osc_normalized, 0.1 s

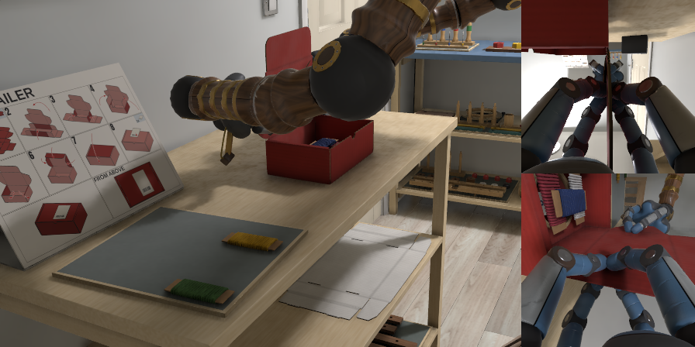R 605 -113 138, 1 95 -31, 71 21 67, 8, tips 0 -15 175, 13 -4 172, -1 13 174, -13 1 174. L 611 68 145, 0 -95 -31, 72 21 -67, 2, tips 0 10 176, 11 0 176, 1 -11 176, -10 0 177. Base. Camera -83 1254 485, 49 -81 -33, -86 -51 -5

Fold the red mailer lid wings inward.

[0.000, 0.000, 0.000, 0.000, 0.000, 0.000, 1.00, 0.000, 0.048, -0.046, -0.063, 0.009, -0.050, 0.000, -0.068, -0.068, 0.070, -0.009, -0.070, 0.000, 0.000, 0.000, 0.000, 0.000, 0.000, 1.00, 0.000, 0.106, 0.094, 0.137, -0.030, 0.125, 0.025, -0.144, 0.132, -0.150, 0.012, 0.144, 0.000, 0.000, 0.000]
